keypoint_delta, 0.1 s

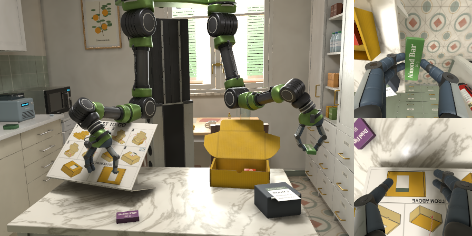R -296 392 1131, 0 100 -1, -95 0 31, 84, tips 0 -51 145, 12 50 147, -12 50 147. L 513 355 1198, -2 100 -5, 97 0 -24, 27, tips 0 22 146, 12 -22 146, -12 -22 146. Base. Camera 1381, -1 18 98, 100 4 0

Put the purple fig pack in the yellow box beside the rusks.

R509501511503501501495500503t500500500i500500500m500500500 L498499498487499505515499498t500486495i500511497m500512496 B500500500
